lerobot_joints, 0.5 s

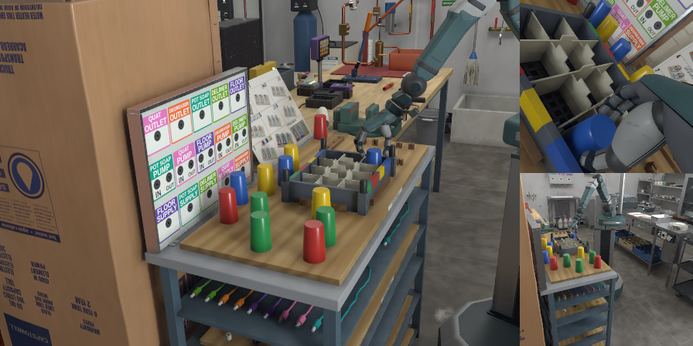R joints 50 26 122 -5 0, 402 -386 110, 0 0 -100, 64 -77 0, 53, tips 15 13 124, 24 80 125, 6 81 125. Torso joints 704. Base. Camera 1746 520 689, -63 -68 -37, -72 70 -5
{"j1.pos": 50.2, "j2.pos": 25.6, "j3.pos": 122.1, "j4.pos": -4.7, "j5.pos": 0.2, "grip.pos": 55, "thumb_x.pos": 15.1, "thumb_y.pos": 12.8, "thumb_z.pos": 124.3, "index_x.pos": 23.9, "index_y.pos": 80.3, "index_z.pos": 125.3, "middle_x.pos": 6.3, "middle_y.pos": 80.5, "middle_z.pos": 125.2, "t1.pos": 703.9, "forward.pos": 0.0, "left.pos": 0.0, "turn_left.pos": 0.0}

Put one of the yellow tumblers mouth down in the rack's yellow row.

{"j1.pos": 51.3, "j2.pos": 25.8, "j3.pos": 111.0, "j4.pos": 5.9, "j5.pos": 0.1, "grip.pos": 59, "thumb_x.pos": 15.1, "thumb_y.pos": 10.8, "thumb_z.pos": 124.3, "index_x.pos": 23.9, "index_y.pos": 82.4, "index_z.pos": 125.3, "middle_x.pos": 6.3, "middle_y.pos": 82.5, "middle_z.pos": 125.2, "t1.pos": 703.8, "forward.pos": 0.0, "left.pos": 0.0, "turn_left.pos": 0.0}
